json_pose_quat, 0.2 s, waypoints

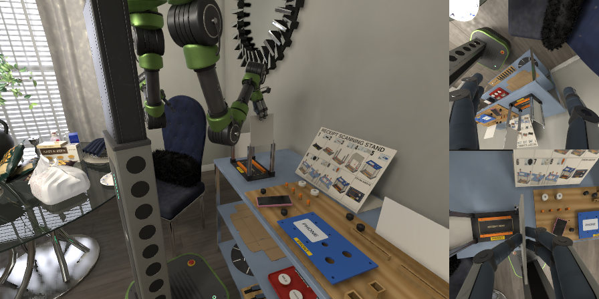R 527 -41 352, 24 -21 -95, -27 -95 14, 0, tips 0 -9 145, 12 7 145, -12 5 146. L 241 562 323, 16 -29 -94, 88 48 0, 126, tips 0 75 145, 12 -74 147, -12 -74 147. Base. Camera -252 -845 582, 53 78 -34, 82 -57 -2
{"right": {"position": [0.527, -0.041, 0.352], "rotation": [0.089, 0.979, -0.126, 0.133], "gripper": 0.000, "thumb": [0.000, -0.009, 0.145], "index": [0.012, 0.007, 0.145], "middle": [-0.012, 0.005, 0.146]}, "left": {"position": [0.241, 0.562, 0.323], "rotation": [0.145, 0.501, 0.849, -0.086], "gripper": 0.126, "thumb": [0.000, 0.075, 0.145], "index": [0.012, -0.074, 0.147], "middle": [-0.012, -0.074, 0.147]}, "base": [0.000, 0.000, 0.000]}

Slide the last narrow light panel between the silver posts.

{"right": {"thumb": [0.000, 0.012, 0.135], "index": [0.012, -0.011, 0.137], "middle": [-0.012, -0.018, 0.131]}, "left": {"position": [0.242, 0.562, 0.323], "rotation": [0.144, 0.506, 0.846, -0.088]}}
